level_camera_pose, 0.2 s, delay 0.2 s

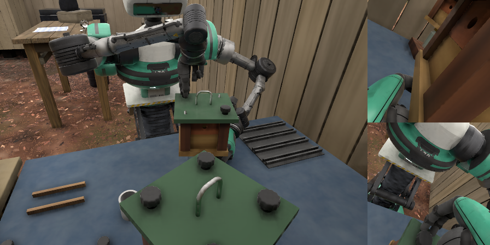R 6 258 615, 0 100 1, -4 -1 100, 23, tips 15 28 125, 24 66 126, 6 66 125, -9 40 66, -21 40 60. L 66 455 565, -91 30 -30, -31 1 95, 78, tips 15 2 124, 24 -91 126, 6 -91 126, -10 -43 56, -22 -42 51. Base. Camera 513, 0 51 86, 100 0 0
R501564404500600501496499600023t500500500i500500500m500500500r500500500l500500500 L516614391409530470469501595078t500500500i500500500m500500500r500500500l500500500 B500500500

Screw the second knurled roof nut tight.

R502564404500600501514499599006t500505499i499496499m500496500r499501499l500500499 L516614391409530471469500595064t502465498i499519500m500518497l501500500
